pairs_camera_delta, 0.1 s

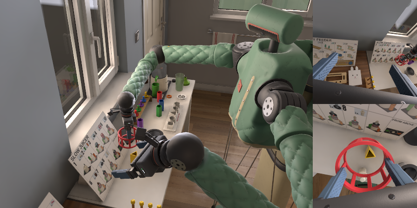R -151 155 1538, -1 84 55, -22 -54 81, 82. L -76 154 810, -68 21 70, 51 -55 66, 110. Base. Camera 1230, 1 -84 -55

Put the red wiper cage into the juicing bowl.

R: position x=+12 y=-43 z=+41 rotation rx=+0.1 ry=+3.9 rz=+2.2 grip=+5 | L: position x=+0 y=+0 z=+0 rotation rx=-0.1 ry=+0.0 rz=+0.0 | base forward=+0 left=+0 turn_left=+0.0
